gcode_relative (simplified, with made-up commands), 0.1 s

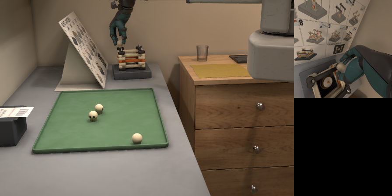R 761 -319 142, -20 9 -97, 88 -42 -22, 33, tips 14 24 122, 24 71 123, 6 71 123, -8 30 75, -18 31 65. Base. Camera -7 1170 431, 38 -87 -31, -92 -39 -2

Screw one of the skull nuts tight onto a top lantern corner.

G91 G1 X0.0 Y0.0 Z0.0 A-0.3 B-0.1 C12.2 S32.5
M100 (little) 0.0 -0.1 1.8
